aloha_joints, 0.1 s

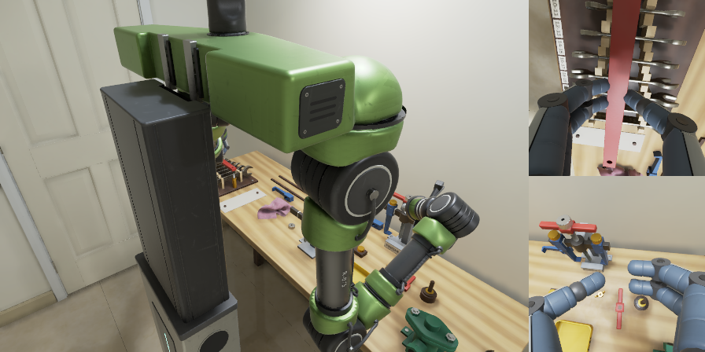R joints 11 -2 133 55 -96 72, 538 -171 1112, 75 16 -64, 21 -98 0, 23, tips 0 -21 130, 12 19 130, -12 19 131. L joints 65 42 58 32 -84 116, 394 789 972, -8 -1 -100, 100 1 -8, 15, tips 0 16 144, 12 -16 146, -12 -16 146. Torso joints 694. Base. Camera -261 -495 1679, 51 70 -50, 81 -59 -2
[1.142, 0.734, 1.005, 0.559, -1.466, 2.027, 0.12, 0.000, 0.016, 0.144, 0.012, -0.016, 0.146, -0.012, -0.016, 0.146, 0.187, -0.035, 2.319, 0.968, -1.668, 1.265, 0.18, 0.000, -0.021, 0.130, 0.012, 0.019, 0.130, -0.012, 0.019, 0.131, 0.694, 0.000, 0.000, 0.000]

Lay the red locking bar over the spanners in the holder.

[1.141, 0.730, 0.983, 0.559, -1.439, 2.010, 0.00, 0.000, -0.012, 0.129, 0.012, 0.010, 0.133, -0.012, 0.010, 0.133, 0.188, -0.036, 2.319, 0.968, -1.667, 1.264, 0.18, 0.000, -0.021, 0.130, 0.012, 0.019, 0.130, -0.012, 0.019, 0.131, 0.694, 0.000, 0.000, 0.000]
